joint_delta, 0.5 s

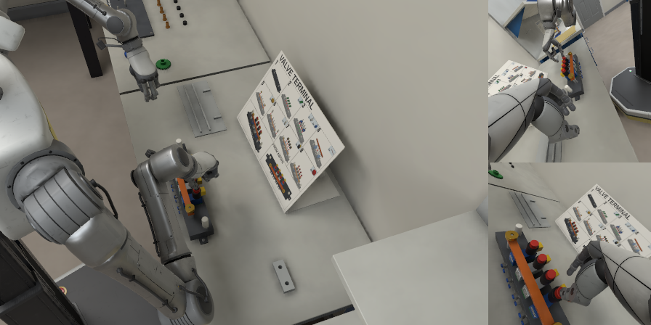R joints 15 30 -58 133 -2 -93 57, 437 -82 118, -2 0 -100, 98 21 -2, 16, tips 15 28 134, 17 73 136, 7 47 80, -11 43 71. L joints 64 81 -91 119 115 -34 -61, 476 299 142, 0 0 -100, 0 100 0, 29, tips 15 -28 134, 26 -73 136, 6 -73 136, -11 -43 71. Torso joints 840. Base. Camera 67 -746 1221, 37 47 -80, 80 -60 2

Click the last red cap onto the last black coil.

R466510476514454514507499t500501500i500500500m500500499r500500499 L500501500501500501500501t500500500r500499499 B500500500
